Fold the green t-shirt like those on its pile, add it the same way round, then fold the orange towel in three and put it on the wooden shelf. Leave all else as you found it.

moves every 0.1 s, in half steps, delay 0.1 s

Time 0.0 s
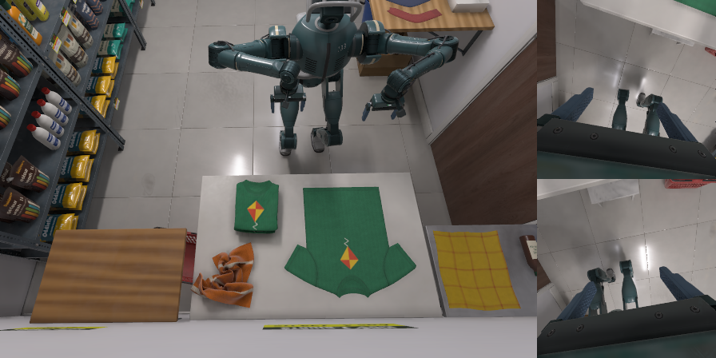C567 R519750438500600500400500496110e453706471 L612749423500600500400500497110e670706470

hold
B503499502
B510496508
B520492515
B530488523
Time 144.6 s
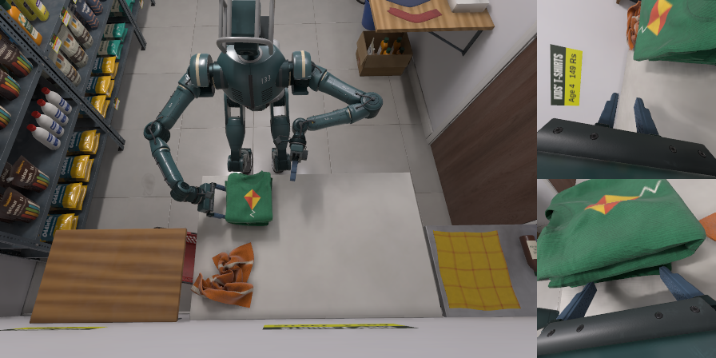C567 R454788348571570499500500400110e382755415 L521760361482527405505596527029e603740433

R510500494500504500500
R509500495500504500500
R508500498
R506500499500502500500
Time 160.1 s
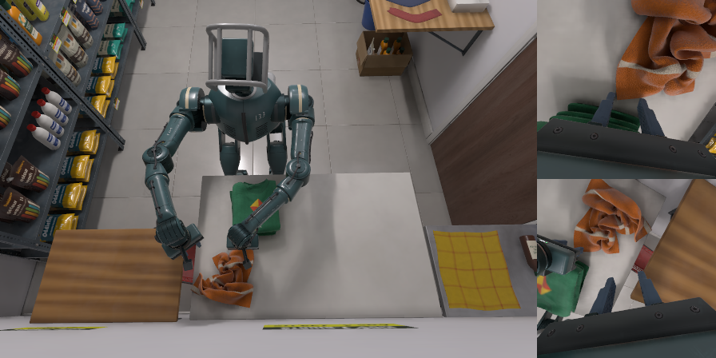C567 R433743293500600495420497440040e406713361 L473783300500600500400500500041e524732356

R500500500
L500502500
L500506500
L500510500500498500500
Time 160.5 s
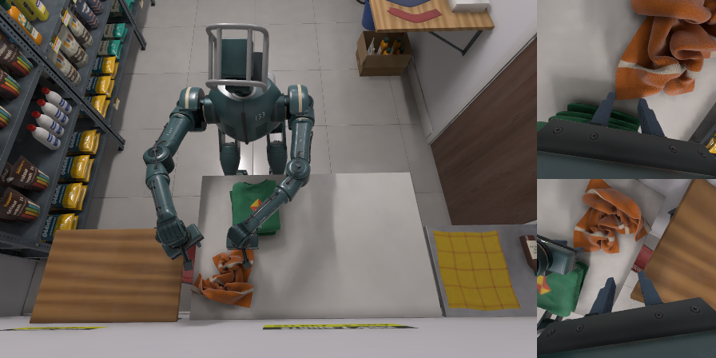C567 R433743293500600495420497440040e407713361 L473783300500600500400500500041e524732356

L500510500500496500500
L500510500500496500500
L499510498
L499512498500496500500
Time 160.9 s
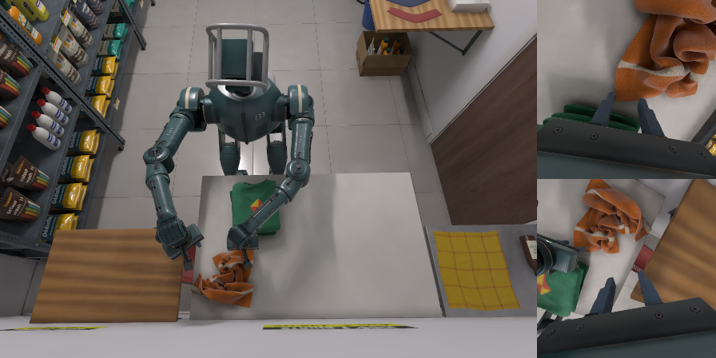C567 R433743293500600495420497440040e407713361 L473785300500600500400500498041e524733356

L500512500
L500512500500496500500
L500512500
L498512501500498500500
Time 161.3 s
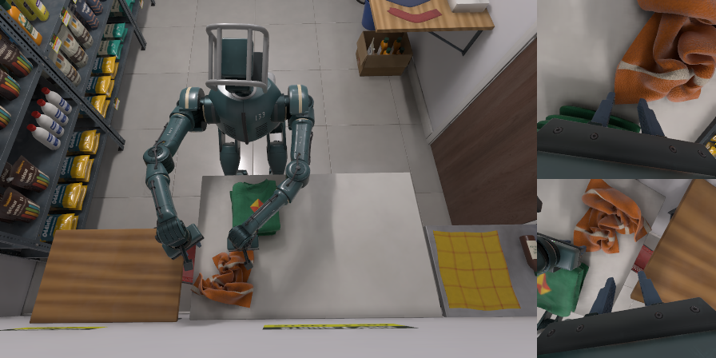C567 R433743293500600495420497440040e407713361 L473788300500600500400500495041e524735356

L500510500500496500500
L499510498
L499510498500496500500
L498512501
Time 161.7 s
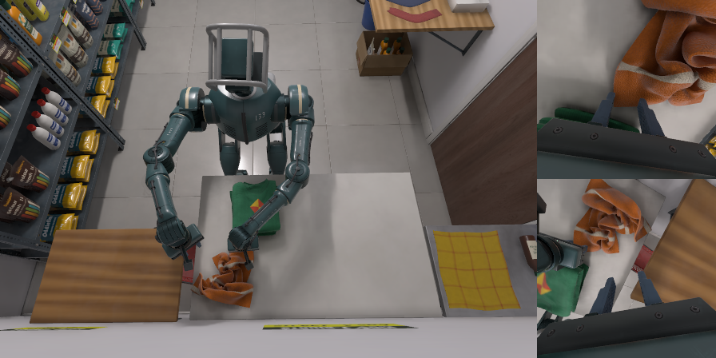C567 R433743293500600495420497440040e407713361 L473790300500600500400500493041e524736355

L500512500500496500500
L500510500
hold
hold
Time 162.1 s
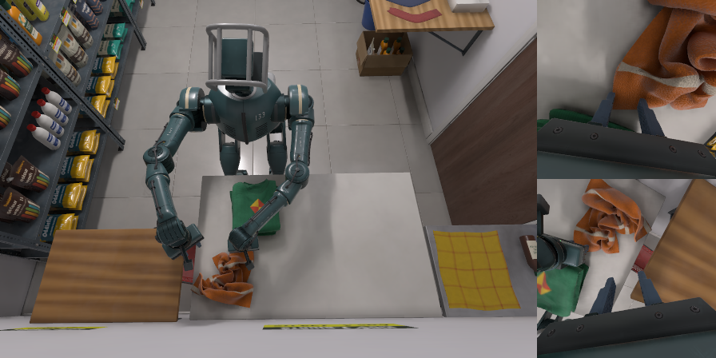C567 R433743293500600495420497440040e407713361 L473793300500600500400500491041e524737355

hold
L500502500
L500504500
L500506500
L500508500
L500508500
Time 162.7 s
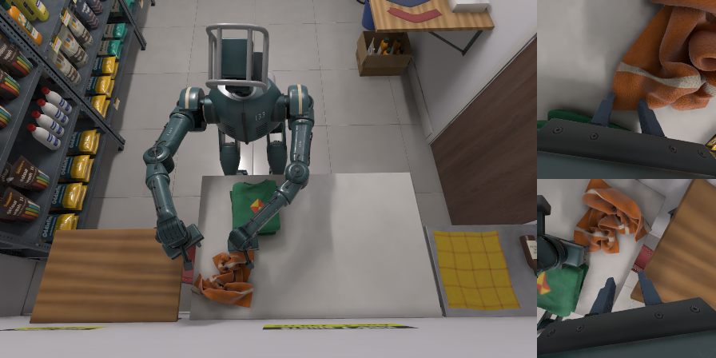C567 R433743293500600495420497440040e407713361 L473793300500600500400500491041e524738355

L500506500
L500506500
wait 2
L502506499500500500497
hold
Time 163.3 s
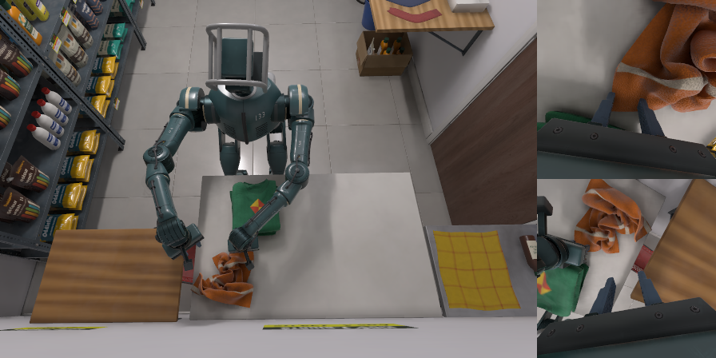C567 R433743293500600495420497440040e407713361 L473794300500600500400500491041e524738355

L500506500500500500497
hold
L500508500500500500497
hold
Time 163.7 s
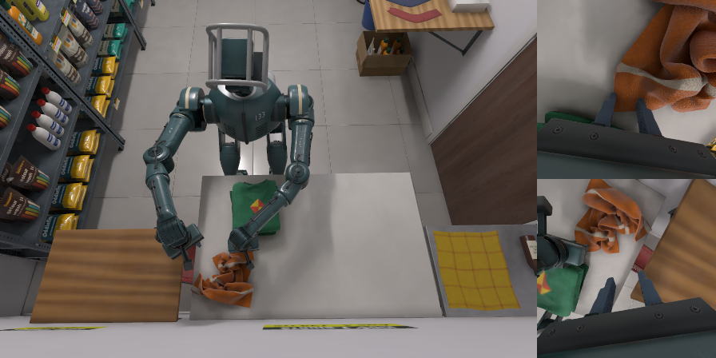C567 R433743293500600495420497440040e407713361 L473794300500600499400499491035e524739355

L503506501502500499497
hold
L500508500500500500497
hold
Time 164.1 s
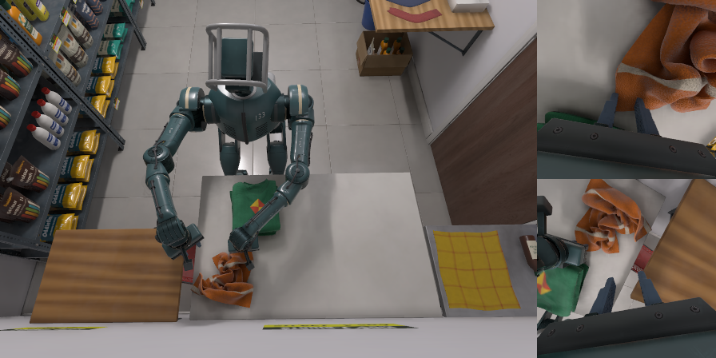C567 R433743293500600495420497441040e406713361 L473794300499600500400499491030e524739355

L503506501502500499497
hold
L500508500500500500497
hold
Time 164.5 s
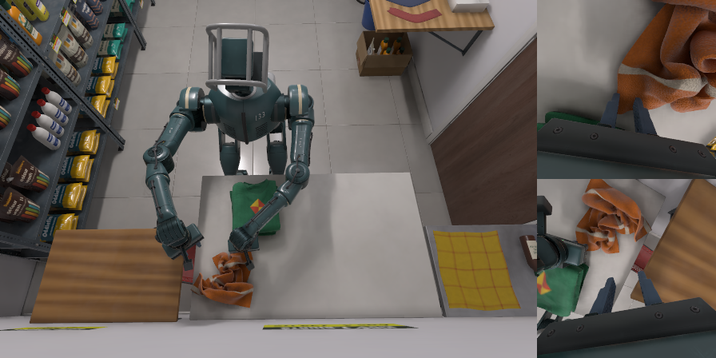C567 R433743293500600495420497441040e406713361 L473794300499600500400499491025e524739355

L500508500502500499497
hold
L501506502500500500497
hold
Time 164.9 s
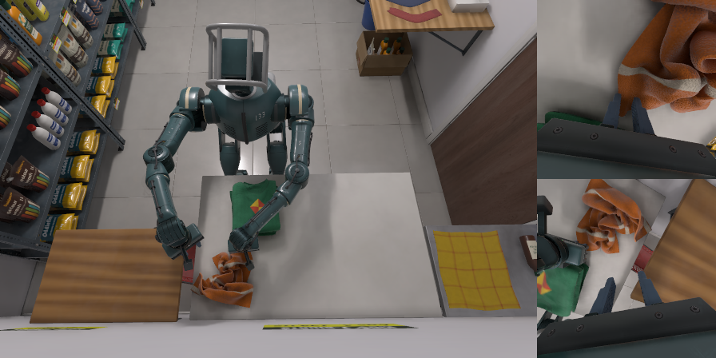C567 R433743293500600495420497440040e407713361 L473794300499600500400499491020e524739355

L502508499500500500497
hold
L500508500502500499497
hold
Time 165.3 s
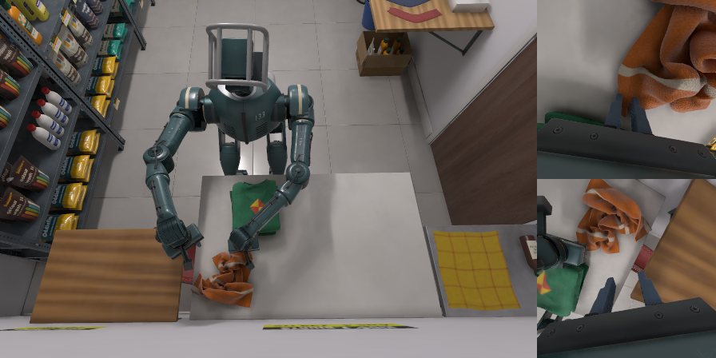C567 R433743293500600495420497440040e407713361 L473794300499600499400499491016e525739355

L501506502500500500497
hold
L500508500502500499497
hold
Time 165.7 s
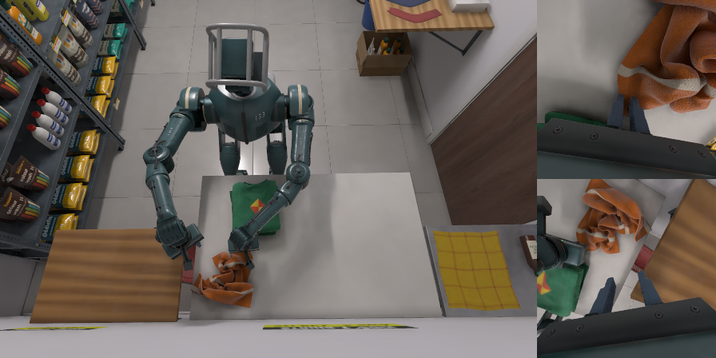C567 R433743293500600495420497440040e407713361 L473794300499600499400499491012e525739355

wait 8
L500506500
hold
L500508500
hold
hold
R503508498 L502504499500500500497
R507516496500502500500 L502500499498500501504
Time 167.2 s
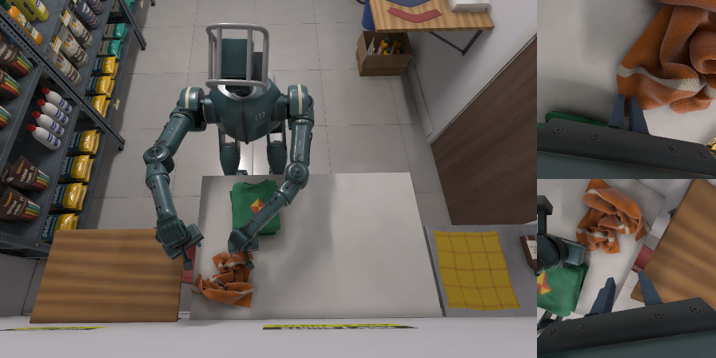C567 R433743293500600495420497440040e407713361 L473794300499600500400499491009e524739355

R511526496 L503494498
R516532496500504500500 L503490498501500502504
R518538495502504499500e504512495 L505484497
R518544495502504499500 L510480494499502503500
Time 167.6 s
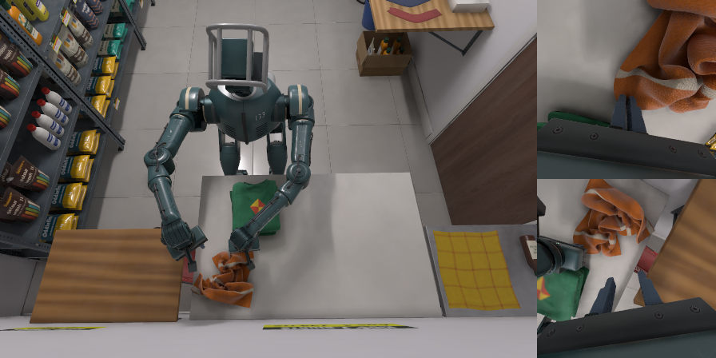C567 R435748292500600495419497442040e406716360 L473793300499600500400499491005e525738355

R518546495502506499500 L512482493499502505500
R518546495 L513486495
R517548497501504502500 L515486494500502504500
R515546498501506502500 L517488493501504506500
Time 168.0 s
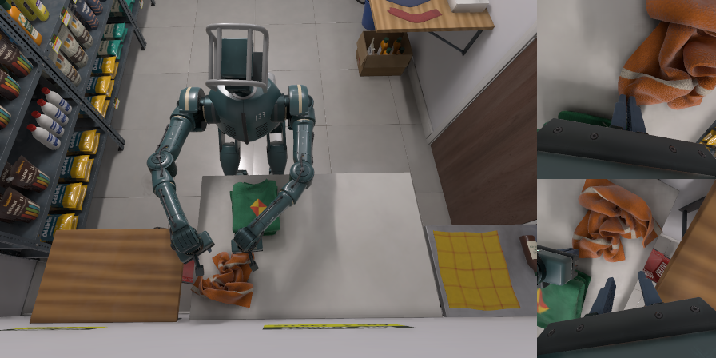C567 R439758291500600496417498445040e407720359 L476789298496600499400496492004e528736355

R515546498502504499500 L523490492499504507500
R515548498502502499500 L527490491500506509500
R513550499503504501500 L532492491500506509500
R512548498503504501500 L534494492500506509500
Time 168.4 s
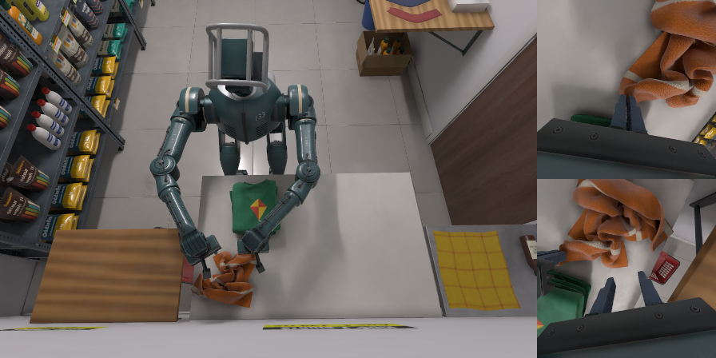C567 R443768291500600498415499447040e408725358 L481786297490600500401490495004e534736355

R511542499502504499500 L534494490499506507500
R509538500 L532496491499506507500
R506528499502502499500e506508499 L525498495
R504520500 L516498496499502503500
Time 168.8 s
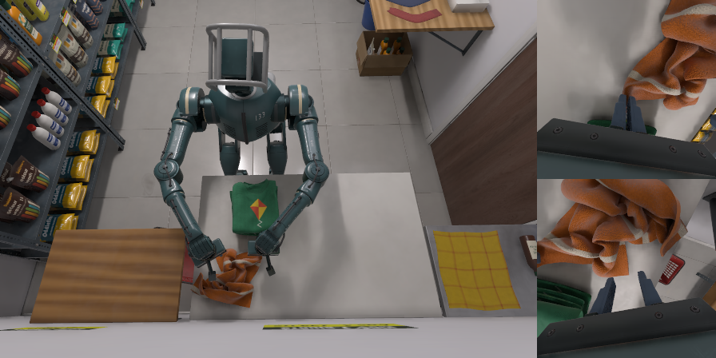C567 R445778291500600499413500450040e410730357 L488785295484599500401484500004e541737355

L508498498
hold
R500500500
hold
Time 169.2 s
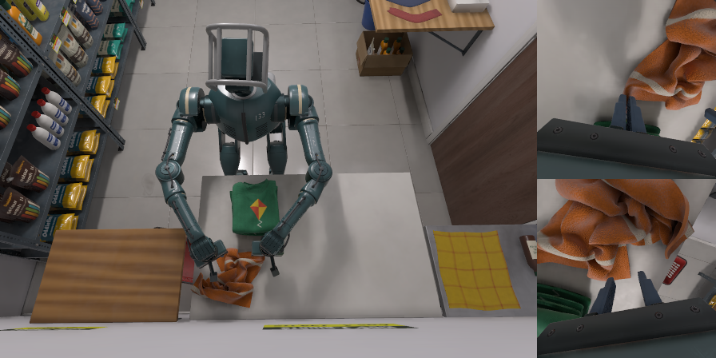C567 R446781291500600500413500450040e410731356 L490785294483599500401483501004e543737356

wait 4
R502504503
R505508504500502500500
R505508504
R505508504500502500500
R505510504500502500500
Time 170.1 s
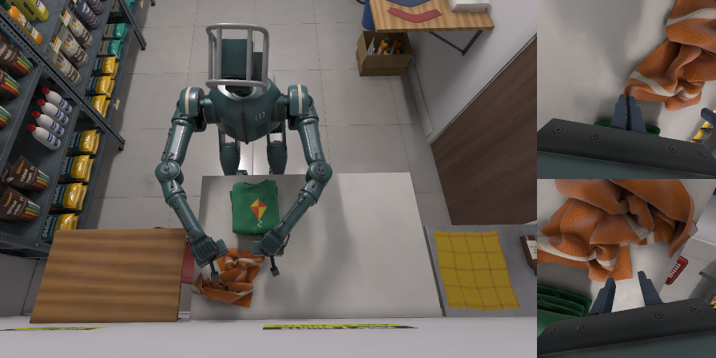C567 R447782291500600500413500451040e410731356 L490785294483599500401483501004e543737356

R505510504500502500500
R505510504500502500500
R504510502500502500500
R504510502500502500500
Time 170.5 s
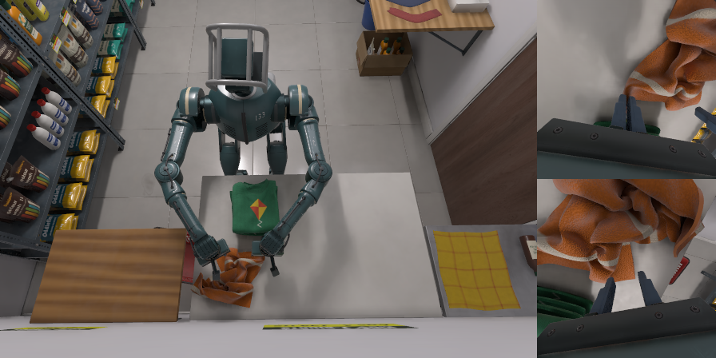C567 R448784292500600500412500452040e409732356 L490785294483599500401483501004e543737356

R504510502500502500500
R504510502500502500500
R504510502500502500500
R504510502500502500500
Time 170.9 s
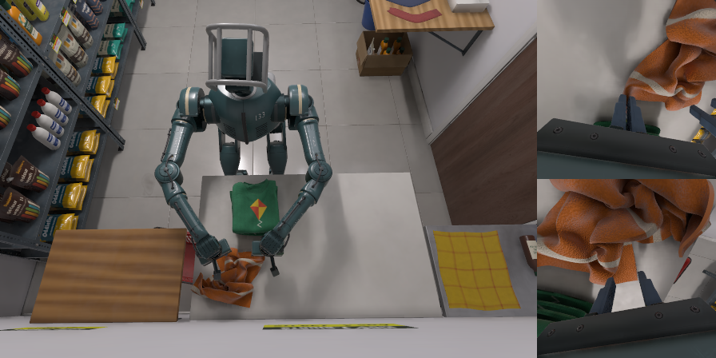C567 R448786293500600500411500454040e409734356 L490785294483599500401483501004e543737356

R503510501500502500500
R501512502
R501512502
R503512501
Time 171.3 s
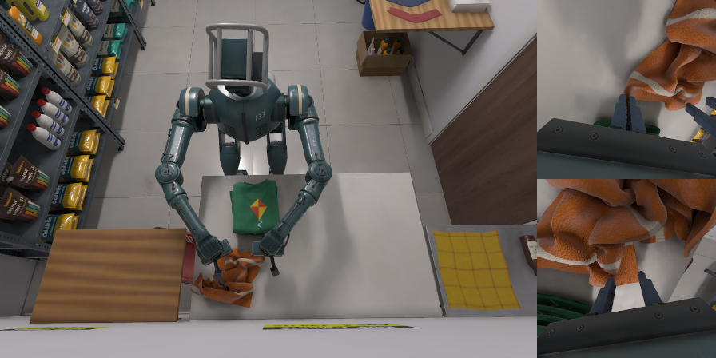C567 R449789293500600500411500455040e409735356 L490785294483599500401483501004e543737356

R503512501
R501510502
R500510500
R500510500
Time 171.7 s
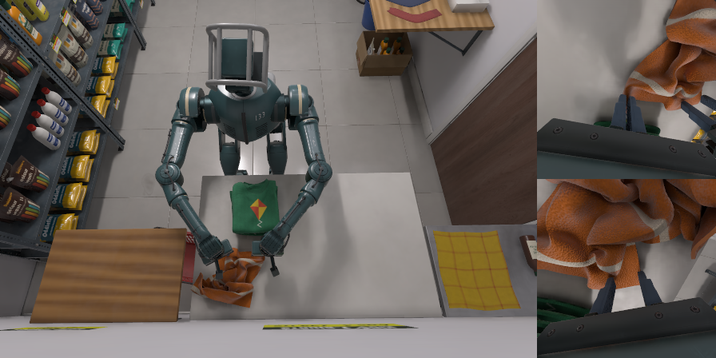C567 R449791294500600500411500455040e408736356 L490785294483599500401483501004e543737356

hold
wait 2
R500502500
R500504500
R500506500
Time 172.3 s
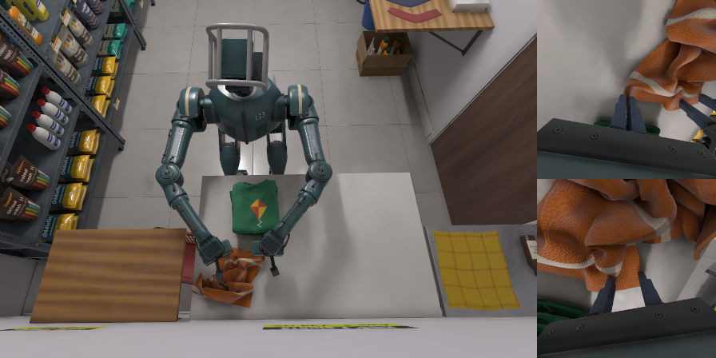C567 R449792294500600500411500455040e408737356 L490785294483599500401483501004e543737356

R500508500
R500508500
hold
R500506500501500502500
